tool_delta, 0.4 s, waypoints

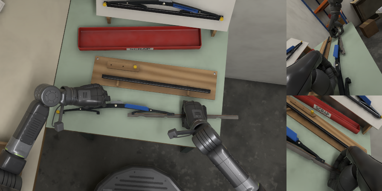R 152 1274 233, -17 99 2, 1 -2 100, 3, tips 18 33 106, 18 57 108, 6 44 64, -10 41 57, -22 41 52. L -138 1249 269, 30 95 3, -95 30 -10, 0, tips 21 -44 80, 17 -48 125, 6 -43 74, -10 -41 66, -23 -38 60. Base. Camera 1272, 0 97 24, 100 0 0

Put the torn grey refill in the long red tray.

R451501492500500500497t499503498i501495497m500501499r500500500l500501499 L501503508499500500500t500499500i498495502m500500500r500500500l500500501 B500500500
